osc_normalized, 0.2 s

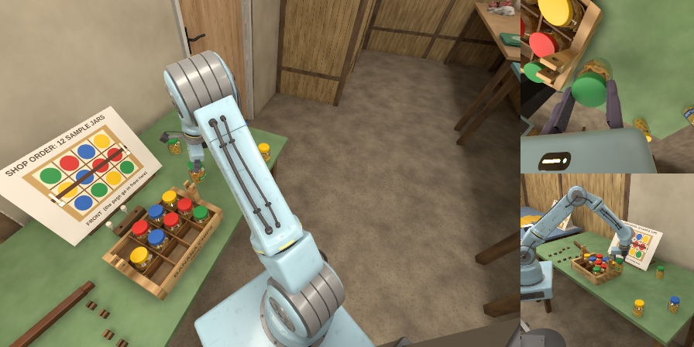R 620 1 174, 5 21 -98, 97 -25 0, 46. Base. Camera 5 140 751, 55 -38 -74, -57 -82 0

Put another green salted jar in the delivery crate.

[-0.005, 0.030, 0.305, 0.000, 0.000, 0.000, -0.01, 0.000, 0.000, 0.000]
